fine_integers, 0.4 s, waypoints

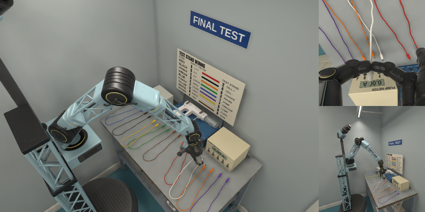R 559 -472 194, 14 -4 -99, 26 97 0, 0, tips 0 -13 158, 30 101 174, 0 8 160, -30 102 174. Camera -34 -910 1326, 45 56 -69, 76 -65 -4
55859,-47169,19368,3916,29750,-352,0,0,-1266,15829,3034,10093,17403,0,779,16038,-3034,10174,17362

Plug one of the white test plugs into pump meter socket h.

52773,-50022,33724,4655,29310,-430,0,0,-517,15374,3034,9785,17515,0,-520,15239,-3034,9949,17475
